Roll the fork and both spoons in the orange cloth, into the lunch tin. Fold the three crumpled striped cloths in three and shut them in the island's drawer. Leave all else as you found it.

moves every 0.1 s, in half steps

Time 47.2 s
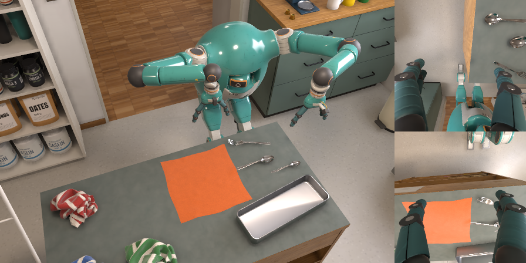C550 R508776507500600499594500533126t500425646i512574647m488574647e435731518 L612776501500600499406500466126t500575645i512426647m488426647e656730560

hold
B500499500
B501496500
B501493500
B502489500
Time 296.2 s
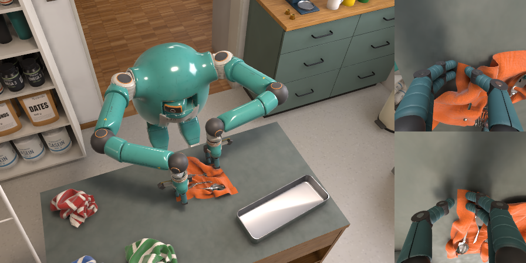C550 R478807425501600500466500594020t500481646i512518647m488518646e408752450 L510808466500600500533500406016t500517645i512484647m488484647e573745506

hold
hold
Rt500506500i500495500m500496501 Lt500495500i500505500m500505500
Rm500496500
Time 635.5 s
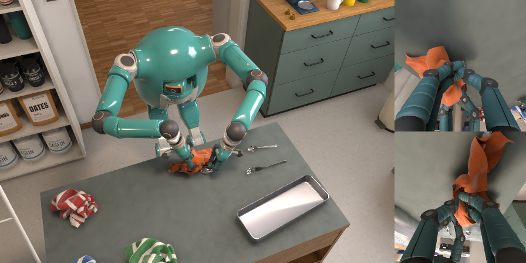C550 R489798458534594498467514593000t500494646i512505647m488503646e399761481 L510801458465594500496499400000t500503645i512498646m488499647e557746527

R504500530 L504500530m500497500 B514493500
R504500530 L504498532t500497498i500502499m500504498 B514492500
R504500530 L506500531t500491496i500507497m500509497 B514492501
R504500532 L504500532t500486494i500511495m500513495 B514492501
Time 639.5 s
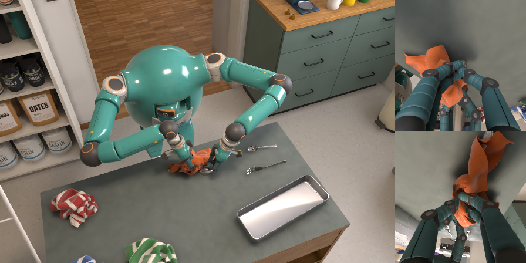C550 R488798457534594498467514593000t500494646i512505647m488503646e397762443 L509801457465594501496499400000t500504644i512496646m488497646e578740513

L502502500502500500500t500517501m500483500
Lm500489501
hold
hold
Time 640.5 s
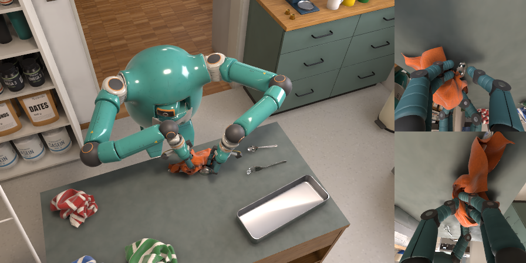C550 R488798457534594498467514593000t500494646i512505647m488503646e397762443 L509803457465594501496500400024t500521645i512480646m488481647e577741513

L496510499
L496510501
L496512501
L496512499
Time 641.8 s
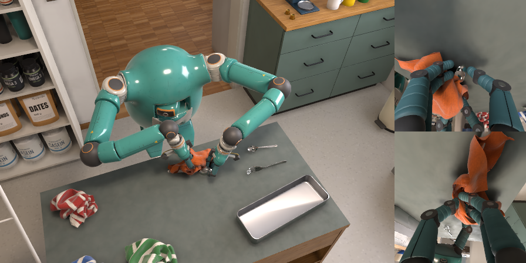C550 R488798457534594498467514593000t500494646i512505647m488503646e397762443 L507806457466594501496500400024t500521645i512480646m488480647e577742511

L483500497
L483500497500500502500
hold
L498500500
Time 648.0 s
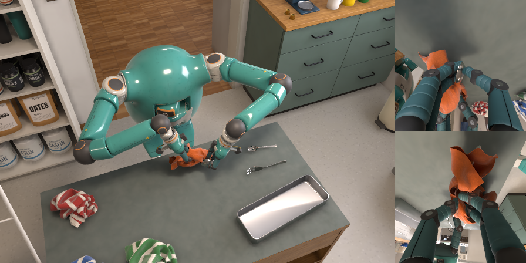C550 R485788459541591504467510594000t500494646i512505647m488503646e391759443 L507794457462592501497500400000t500516644i512500645m488500646e578739513

R497472507503500495500 L504466499
R498472509503498495500 L504466499499498504500
R496472509505498495500 L504466499
R495470507505500495500 L504466499501498504500
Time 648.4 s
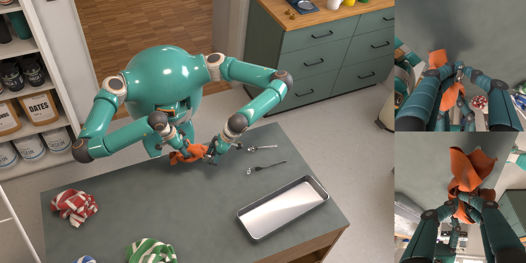C550 R485782461544589507467509594000t500494646i512505647m488503646e391757443 L507786457460591501498500400000t500516644i512501644m488499646e578737515

R495470507505500495500 L506466497501496504500
R496474509506498497500 L506470497
R497484507504498497500 L506480497
Rm500477486 Lm500525484
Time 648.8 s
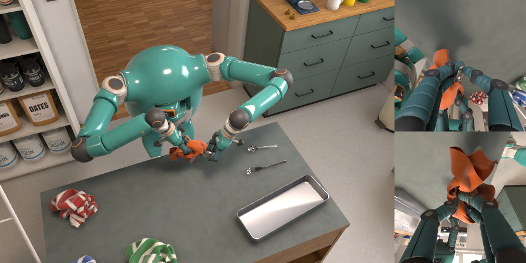C550 R485777462547588509467508594000t500494646i512504647m488503646e390756443 L507782458458591501499500400000t500516644i512501644m488499647e578735515

hold
hold
hold
hold
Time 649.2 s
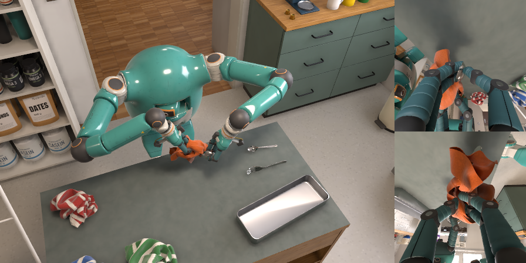C550 R485777462547588509467508594000t500494646i512504647m488503646e390756443 L507782458458591501499500400000t500516644i512501644m488499647e578735515

hold
hold
hold
hold
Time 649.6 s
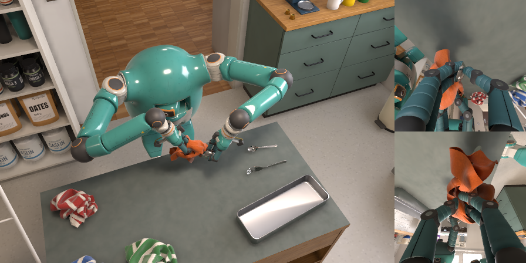C550 R485777462547588509467508594000t500494646i512504647m488503646e390756443 L507782457458591501499500400000t500516644i512501644m488499647e578735515

hold
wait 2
R502506487 L512502488498492502500
R509512474 L521506480498486502500
R514514469 L524508477500484502500
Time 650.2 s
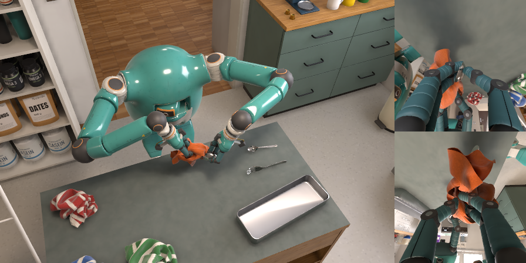C550 R487779458547588510467507594000t500494646i512504647m488503646e391757443 L509783455458591498504500400000t500516644i512501644m488499647e578735516

R514514469 L524508479500482500500
R512514469 L522506479500482500500
R512514469 L522506477498484502500e503494507
R514514467500500502500 L524508477498484502500e503494507
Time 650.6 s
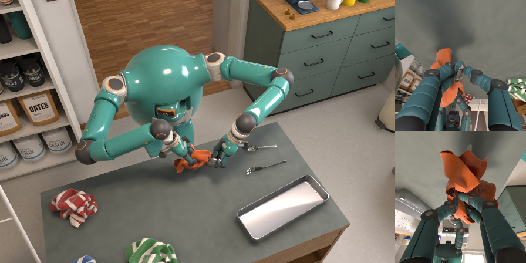C550 R490781451547588510467507594000t500494646i512504647m488503646e393759443 L513784451458590493516500401000t500516644i512501644m488499647e579735517

R514514467 L524506477498482500500e505504505
R514514467 L524506479500482500500e505508503
R512512469500500500500 L522504479500484502500e505502507
R506510480 L516504487
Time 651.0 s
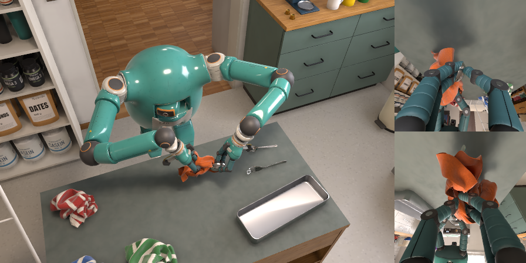C550 R494783445546588510466507594000t500494646i512505647m488503646e397760443 L517786447459590489526501404000t500516644i512501644m488499647e579736517

L509500494498496500500
hold
hold
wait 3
R494502499
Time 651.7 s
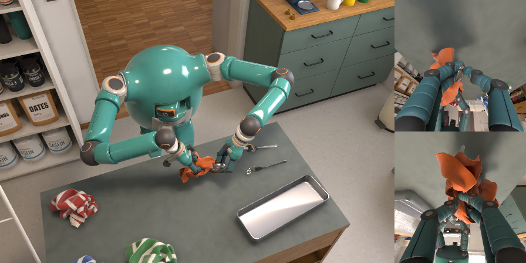C550 R494784444546588510466507594000t500494646i512505647m488503646e397760443 L517786446459591489527500404000t500516644i512501644m488499647e580736517

R492502500
R489502498
R487502498
R485502499
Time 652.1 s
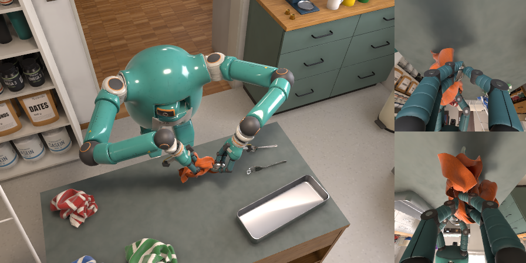C550 R493784444547588510466507594000t500494646i512504647m488503646e397760443 L517786446459590489527500404000t500516644i512501644m488498647e579736517

hold
hold
R491500498
hold
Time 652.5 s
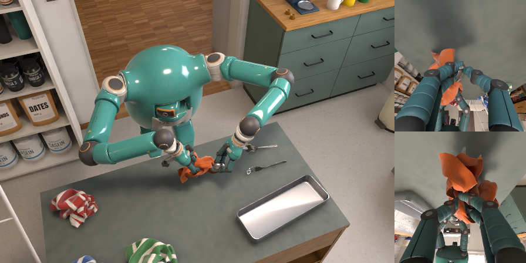C550 R493784444547588510466507594000t500494646i512504647m488503646e396760443 L516786446459590489526500404000t500516644i512501644m488498647e579736517

hold
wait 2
R487502498
R485502497
R483500497
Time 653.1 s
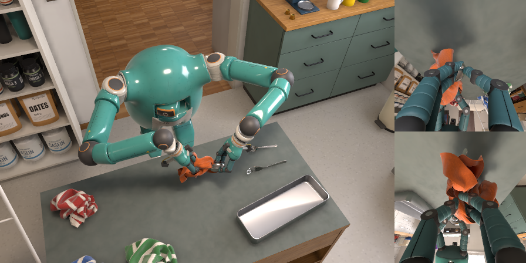C550 R492784444547588510466507594000t500494646i512504647m488503646e395760443 L516786446459590489526500404000t500516644i512501644m488498647e579736517

R483500497
hold
hold
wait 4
R483500497
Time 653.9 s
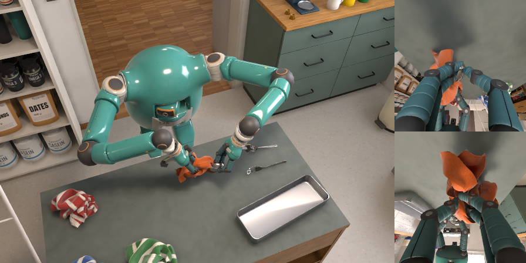C550 R492784444547588510466507594000t500493646i512504647m488503646e395760443 L516786446458590489526500403000t500516644i512501644m488498647e579736517

R481500496
R479502496
R479502496
hold
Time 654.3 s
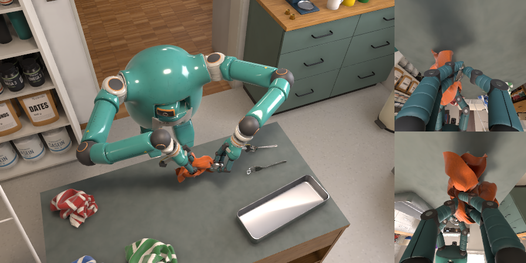C550 R491784444547588511466507594000t500493646i512504647m488503646e394761443 L515786446458590489526500403000t500516644i512501644m488498647e579736517

hold
hold
hold
hold
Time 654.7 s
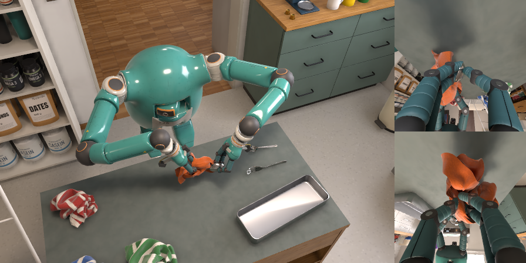C550 R490784444547588511466507594000t500493646i512504647m488503646e393761443 L516786446458590488526500404000t500516644i512501644m488498647e579736517

hold
R487500496
R483500497
R481500496
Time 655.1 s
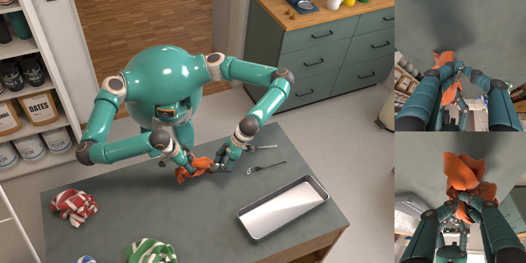C550 R490783444547588511466507594000t500493646i512504647m488503646e393761443 L516786446458590488526500403000t500516644i512501644m488498647e579736517

R479500496
R479500496
R481500496
hold
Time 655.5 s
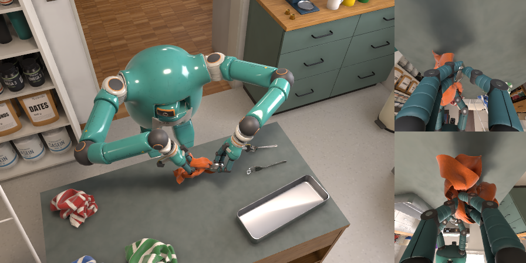C550 R489783444547588511466507594000t500493646i512504647m488503646e392761443 L516786446458590488526500404000t500516644i512500645m488498647e579736517

hold
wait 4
R483500495
R481500496
R478500494
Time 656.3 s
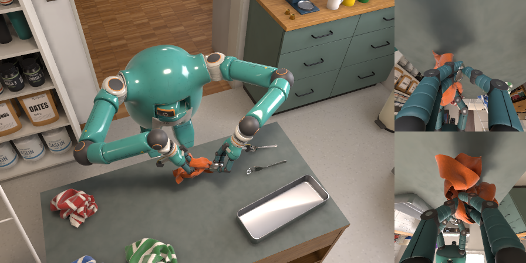C550 R488783444547588511466507594000t500493646i512504647m488503646e391761443 L515786446458590488526500404000t500515644i512500645m488498647e579736517

R476500494
hold
hold
hold
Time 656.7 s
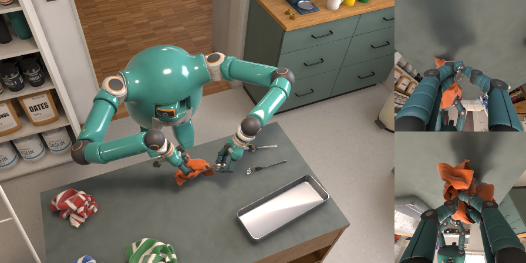C550 R485783443546588510466507594000t500493646i512504647m488502646e389760444 L518786446459590488527500404000t500515644i512500645m488498647e580736518

hold
hold
hold
hold
R500500500
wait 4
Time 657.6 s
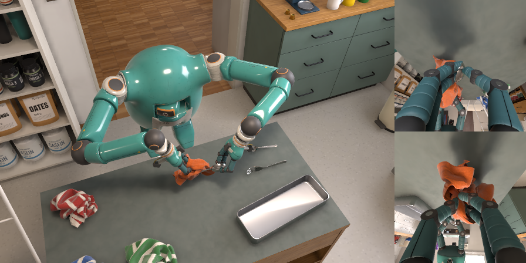C550 R485783443546588510466507594000t500493646i512504647m488502646e389760444 L518786446459590488527500404000t500515644i512500645m488498647e580736518

R496500499 L502500500
R491500498
R487502498e486494503 L504500501
R487502498 L506498501
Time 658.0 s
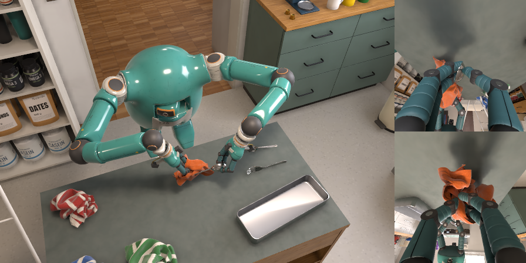C550 R483784442546588510466507594000t500493646i512504647m488502646e387760444 L518786446459590488527500404000t500515644i512500645m488498647e580736518

R490500500
R489500498 L504500501
R487500498 L504500501
R487500498 L506500499
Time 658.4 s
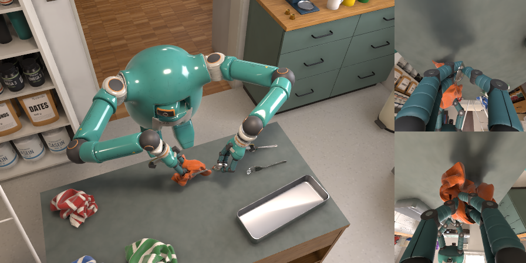C550 R481784442546588510466507594000t500493646i512504647m488502646e385760445 L519786446459590488527500404000t500515644i512500645m488498647e580736518

R489500498 L506498499
R489502498 L504500501
R489502498 L504500501
R487500498 L504500501
